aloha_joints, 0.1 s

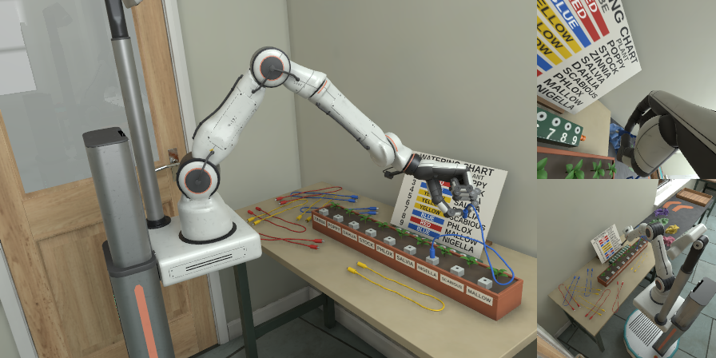R joints 19 34 103 69 -30 -77, 720 -340 991, 5 -60 -80, 95 -21 22, 0, tips 25 55 154, 26 83 156, 9 64 88, -15 61 79, -32 59 72. Torso joints 589. Base. Camera -225 -1194 1558, 36 87 -33, 91 -41 -10
[0.325, 0.587, 1.790, 1.197, -0.524, -1.351, 0.00, 0.025, 0.055, 0.154, 0.026, 0.083, 0.156, 0.009, 0.064, 0.088, -0.015, 0.061, 0.079, -0.032, 0.059, 0.072, 0.589, 0.000, 0.000, 0.000]

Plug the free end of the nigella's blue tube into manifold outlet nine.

[0.268, 0.736, 1.610, 1.531, -0.652, -1.620, 0.00, 0.027, 0.072, 0.145, 0.029, 0.066, 0.147, 0.009, 0.064, 0.089, -0.015, 0.062, 0.079, -0.031, 0.059, 0.072, 0.589, 0.000, 0.000, 0.000]
